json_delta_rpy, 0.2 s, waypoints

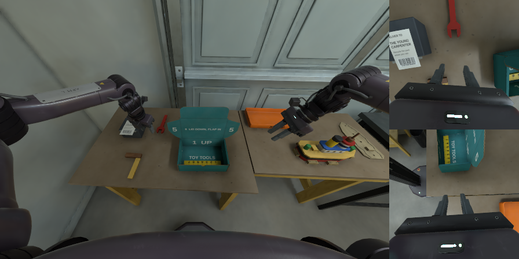R 485 -340 226, 0 50 -87, 100 -1 0, 30. L 590 250 137, 16 -4 -99, -29 -96 -1, 46. Base. Head 0 49. Camera 135 -1 663, 66 0 -76, 0 -100 0

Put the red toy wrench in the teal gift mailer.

{"right": {"position": {"x": -0.4, "y": 0.0, "z": 0.3}, "rotation": {"roll": 0.0, "pitch": -0.1, "yaw": 0.0}}, "left": {"position": {"x": 37.9, "y": -19.9, "z": -23.5}, "rotation": {"roll": -0.8, "pitch": -1.4, "yaw": 8.9}}, "base": {"forward": -0.1, "left": 0.0, "turn_left": 0.0}, "head": {"pan": 0.1, "tilt": -0.2}}
